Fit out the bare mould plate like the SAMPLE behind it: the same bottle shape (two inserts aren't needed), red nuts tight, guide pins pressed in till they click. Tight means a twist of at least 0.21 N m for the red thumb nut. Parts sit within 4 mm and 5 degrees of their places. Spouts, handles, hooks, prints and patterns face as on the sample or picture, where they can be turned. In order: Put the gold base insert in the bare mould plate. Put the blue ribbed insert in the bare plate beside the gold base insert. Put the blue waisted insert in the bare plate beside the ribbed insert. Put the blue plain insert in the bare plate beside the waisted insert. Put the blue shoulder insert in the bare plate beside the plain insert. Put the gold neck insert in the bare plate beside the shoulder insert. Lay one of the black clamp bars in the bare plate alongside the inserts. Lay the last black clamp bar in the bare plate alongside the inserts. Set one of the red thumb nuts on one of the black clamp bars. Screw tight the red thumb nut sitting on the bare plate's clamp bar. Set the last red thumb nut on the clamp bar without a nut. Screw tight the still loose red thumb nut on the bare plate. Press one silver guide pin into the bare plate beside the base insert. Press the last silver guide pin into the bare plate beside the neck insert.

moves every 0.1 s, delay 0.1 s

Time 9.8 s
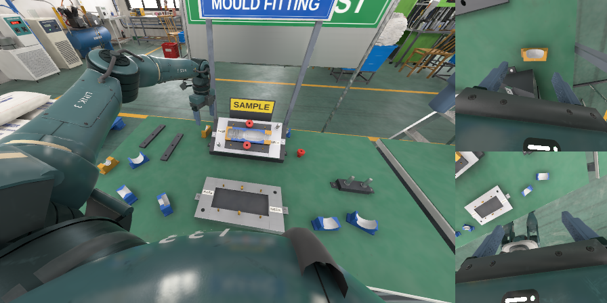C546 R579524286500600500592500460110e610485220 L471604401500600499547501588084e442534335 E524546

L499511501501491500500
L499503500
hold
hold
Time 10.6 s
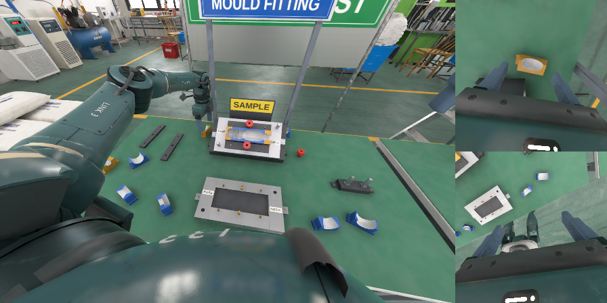C546 R579524286500600500592500460110e610485220 L471614402500600500536500593074e444539335 E524546

L500516500
L500511500500500500475
hold
L501502500
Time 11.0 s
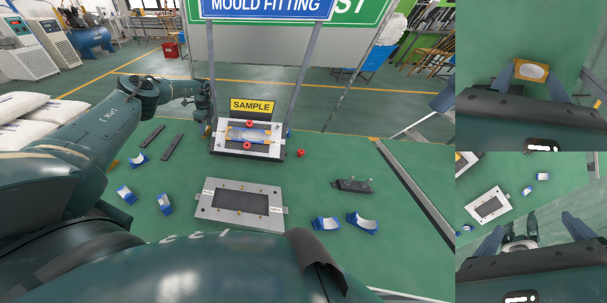C546 R579524286500600500592500460110e610485220 L471619402500600500537500593056e446542335 E524546

hold
hold
hold
L499490498500503500500
L498481493500507500500
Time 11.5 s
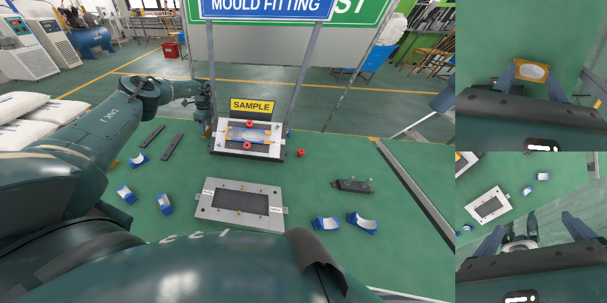C546 R579524286500600500592500460110e610485220 L471619402500600500537500593056e445541335 E524546

L494481482500515500500
L492487469500522501500
L490490461500529500500
L488493452499536500500
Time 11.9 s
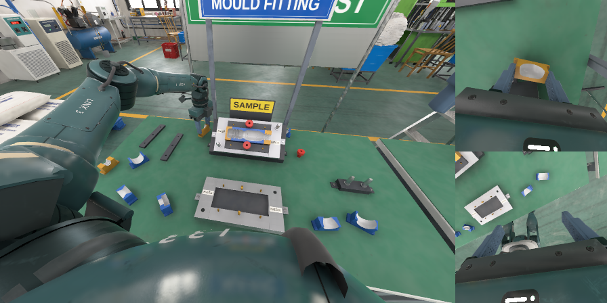C546 R579524286499600500592500460110e610485220 L469612392499600500560500580056e428531332 E524546

L488495448499541500500e451493481
L488496449500543500500
L490496452500544500500
L494496453499544501500
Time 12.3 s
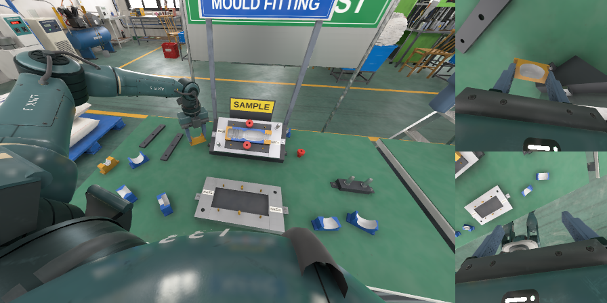C546 R579524286499600499592500460110e610485220 L464609371500600501595500532056e409528323 E524546

L499496454499543501500
L503496455499543500500
L508496455499543500500e487497490
L513496456500543501500
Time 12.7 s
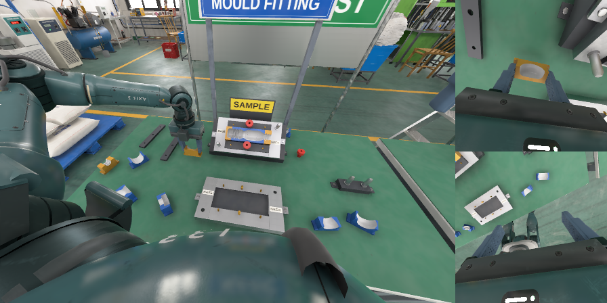C546 R579524286499600500592500460110e609485220 L464607351500600501595500467056e400529317 E524546

L518495458500543501500
L523495459499543500500
L527496459499543500500
L532496459499543500500e526491516
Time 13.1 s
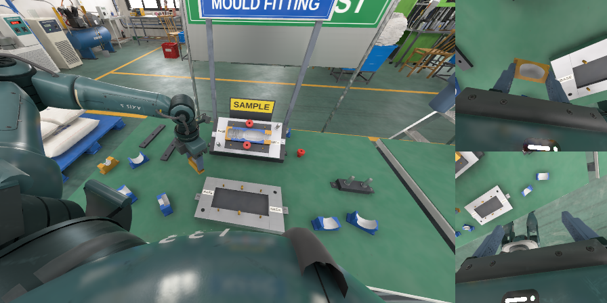C546 R579524286500600500592500460110e609485220 L472605333500600501555501417056e404527320 E524546

L534496459499541500500e535488519
L534495460500537500500
L530497466500530500500
L521500476500521500500
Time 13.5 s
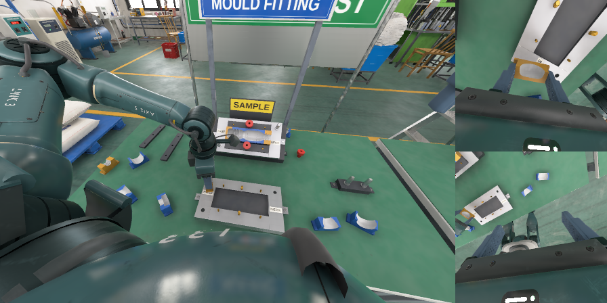C546 R579524286500600500592500460110e609485220 L487604316500600501499501400056e419523328 E524546

L512501486499512500500
L505501494
hold
L500500500
